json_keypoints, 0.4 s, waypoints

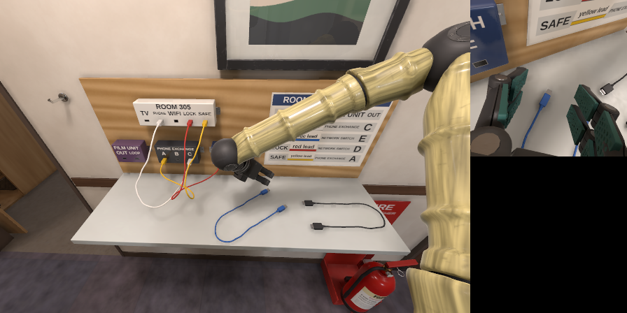R 633 -168 119, 42 -55 -72, -79 -62 2, 65. Head -7 36. Camera 137 -12 572, 80 -10 -59, -13 -99 0
{"arm": {"points": [583.2, -102.5, 206.0, 666.9, -142.1, 118.6, 600.0, -194.8, 120.0]}, "head": [-0.129, 0.631]}

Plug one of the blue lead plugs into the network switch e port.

{"arm": {"points": [587.0, -119.9, 168.5, 669.1, -162.4, 80.8, 599.4, -211.4, 80.7]}}
